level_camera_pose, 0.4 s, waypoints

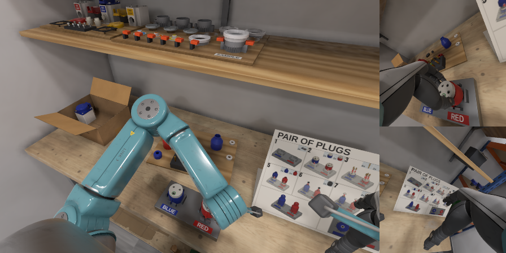R 267 327 121, 1 99 14, 80 -10 60, 96, tips 15 -12 123, 21 106 124, 4 106 125. L 69 573 292, -3 100 1, 16 1 -99, 42, tips 16 -17 124, 22 -74 125, 3 -75 126. Base. Camera 668, 0 65 76, 100 0 0
R567582280501599514580490560096t500500500i500500500m500500500 L517643323497600501516501401042t500500500i500500500m500500500 B500500500

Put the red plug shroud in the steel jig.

L517644323497600501516501401027t503464489i499523494m501514496
